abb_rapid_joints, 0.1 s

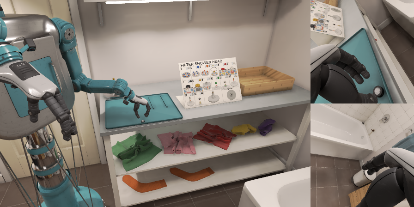R joints 66 32 -34 107 43 -109 39, 524 -216 1228, 0 0 -100, 100 0 0, 96, tips 15 -12 123, 21 106 124, 4 106 125. L joints -13 12 11 111 -14 -72 50, 335 420 852, 0 1 -100, -60 -80 -1, 30, tips 15 -24 124, 23 -70 126, 6 -70 125. Torso joints 430. Base. Camera 898 -427 1465, -43 77 -47, 88 48 -3
T_ROB_R: MoveAbsJ [66.4,32.2,-33.6,106.5,42.9,-108.7,39.4], vmax, fine, tool0;
T_ROB_R: g_MoveTo 96.0;
T_ROB_R: Set_thumb [15.0,-12.0,123.1];
T_ROB_R: Set_index [21.2,105.6,124.3];
T_ROB_R: Set_middle [4.0,106.3,125.3];
T_ROB_L: MoveAbsJ [-13.4,11.9,11.0,111.2,-13.8,-71.9,49.9], vmax, fine, tool0;
T_ROB_L: g_MoveTo 30.2;
T_ROB_L: Set_thumb [15.3,-24.5,124.4];
T_ROB_L: Set_index [23.4,-69.6,125.8];
T_ROB_L: Set_middle [6.4,-69.7,125.5];
Set_torso [430.4];
Set_base [0.0,0.0,0.0];

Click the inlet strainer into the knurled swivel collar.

T_ROB_L: MoveAbsJ [-13.7,12.3,10.7,110.9,-13.5,-71.2,50.5], vmax, fine, tool0;
T_ROB_L: Set_thumb [15.1,-23.9,123.9];
T_ROB_L: Set_index [23.4,-69.5,125.8];
T_ROB_L: Set_middle [6.3,-69.4,124.7];
Set_base [0.1,0.0,0.0];
